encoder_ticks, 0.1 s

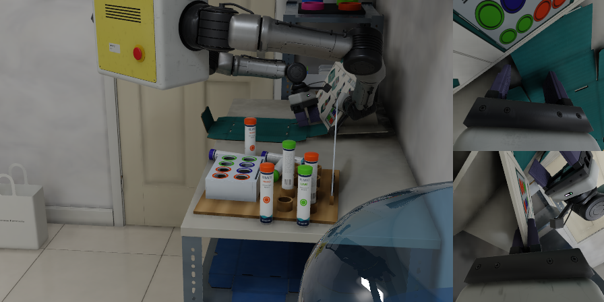R joints 81 49 -124 85 -122 -29 51, 612 -236 962, 59 77 -25, -62 63 47, 3. L joints 60 -4 -71 47 69 -67 -43, 604 -106 883, 2 -37 -93, -100 -5 0, 60. Torso joints 421. Base. Camera -1097 -1389 1528, 67 66 -34, 70 -71 0
2971,2602,637,3010,664,1720,2625,3,2728,2003,1237,2580,2836,1289,1553,60,421,0,0,2048

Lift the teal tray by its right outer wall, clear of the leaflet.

2971,2605,643,3017,669,1729,2616,0,2726,2001,1237,2575,2835,1292,1551,60,421,0,0,2048
